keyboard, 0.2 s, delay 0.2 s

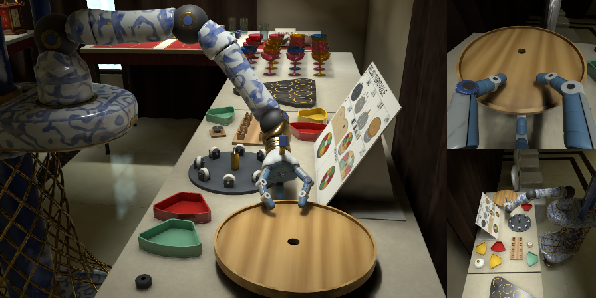R 123 525 898, 1 46 -89, -87 44 21, 58, tips 0 -37 146, 32 18 147, -31 18 146. Base. Camera 574, -1 39 92, 100 2 0

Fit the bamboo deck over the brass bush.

> f2 s2 x12 thumb 0 4 0 index -2 -1 0 middle 4 -3 0
